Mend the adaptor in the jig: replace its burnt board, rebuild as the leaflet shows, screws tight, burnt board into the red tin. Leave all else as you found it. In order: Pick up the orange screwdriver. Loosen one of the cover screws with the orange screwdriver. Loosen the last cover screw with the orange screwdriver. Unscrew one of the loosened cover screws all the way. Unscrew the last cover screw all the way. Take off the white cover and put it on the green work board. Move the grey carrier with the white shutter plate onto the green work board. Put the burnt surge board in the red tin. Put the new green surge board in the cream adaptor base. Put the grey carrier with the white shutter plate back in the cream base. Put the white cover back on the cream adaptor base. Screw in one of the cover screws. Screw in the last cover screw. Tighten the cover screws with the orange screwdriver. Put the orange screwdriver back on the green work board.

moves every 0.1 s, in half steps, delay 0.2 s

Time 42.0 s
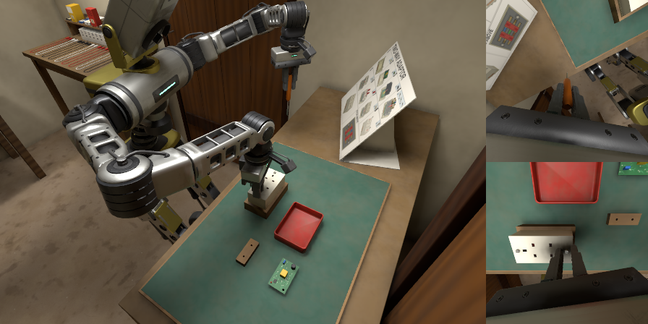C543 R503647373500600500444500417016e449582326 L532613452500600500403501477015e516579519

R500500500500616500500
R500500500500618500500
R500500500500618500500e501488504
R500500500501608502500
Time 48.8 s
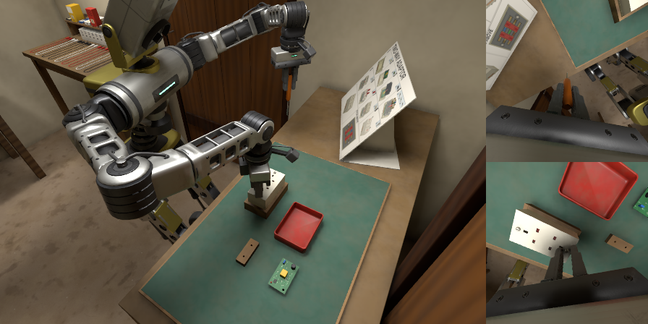C543 R503647373501600500486500401016e449583325 L532613452500600500403501477015e516579519

R500500500500616500500
R500500500501618502500e501486504
R500500500501618502500
R500498500500616500500
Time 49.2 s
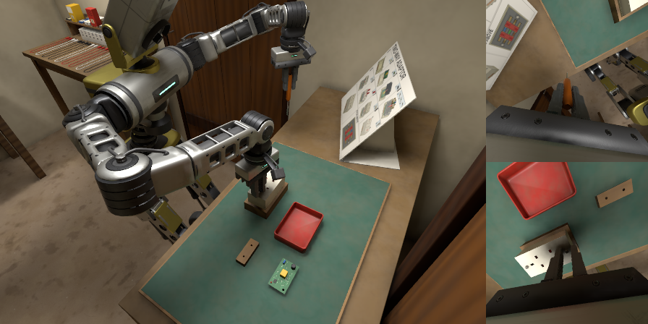C543 R503647373500600500414500449016e449581326 L532613452500600500403501477015e516579519

R500500500500616500500
R500500500500608500500
R500500500500568500500
hold
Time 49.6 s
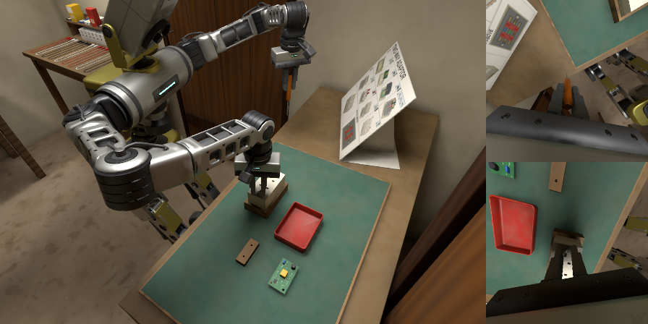C543 R503647373500600500406500535016e449579326 L532613452500600500403501477015e516579519

hold
R500500500500500500500
hold
R500500500500500500484
hold
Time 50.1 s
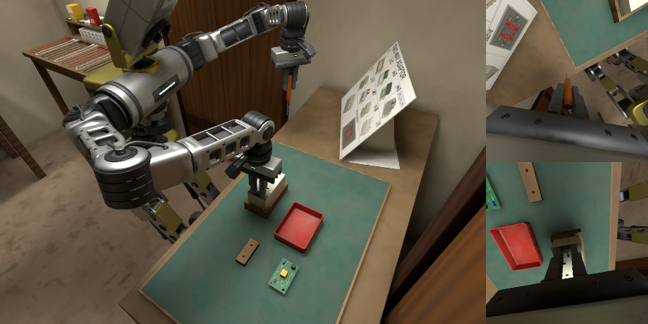C543 R503647373500600500415500553016e449579326 L532613452500600500403501477015e516579519

hold
hold
R500500500500492500500
R500500500500450500500
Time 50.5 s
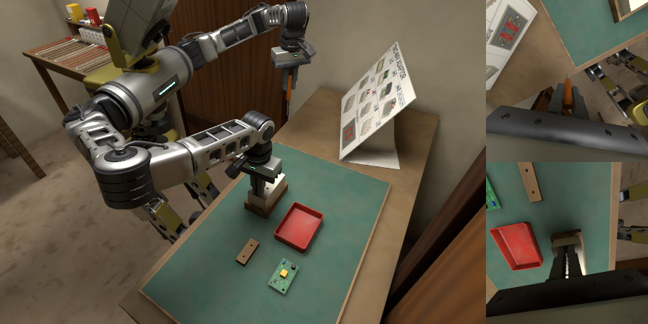C543 R503647373500600500415500553006e449579326 L532613452500600500403501477015e516579519

R500500500500406500500
R500500500500386500500e500502500
R500500500500382500500
R500500500500384500500
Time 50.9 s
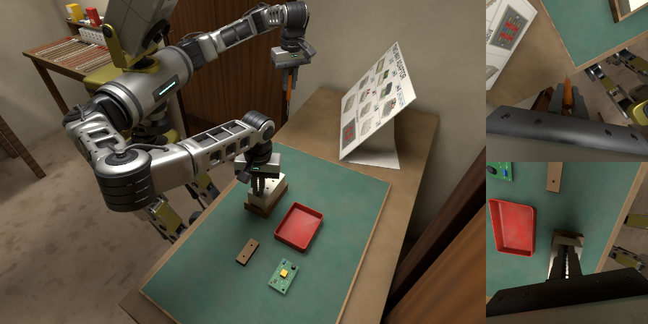C543 R503647373500600500400500496006e449580326 L532613452500600500403501477015e516579519

R500500500500384500500
R500500500500382500500
R500500500500382500500
R500500500500384500500e500500500
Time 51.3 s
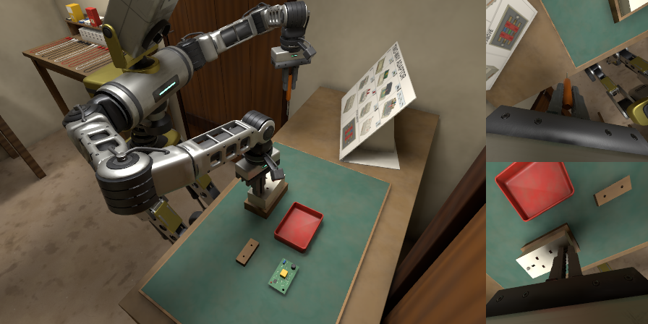C543 R503647373500600500441500419006e449583326 L532613452500600500403501477015e516579519

R498500501500384500500
R497500499500382500500
R499500498500382500500
R499500498500384500500
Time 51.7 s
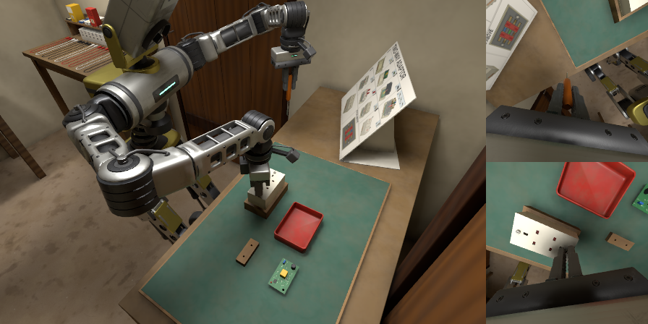C543 R503646373500600500527500404006e449584325 L532613452500600500403501477015e516579519

R499500498500384500500
R499500498500382500500
R499500498500382500500e500500500
R499500498500384500500
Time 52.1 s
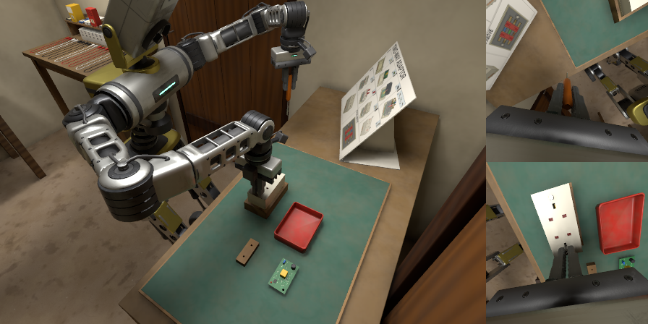C543 R503646373500600500592500461006e449586325 L532613452500600500403501477015e516579519

R499500498500384500500
R499500498500382500500
R501500497498382501500
R502500499498384501500
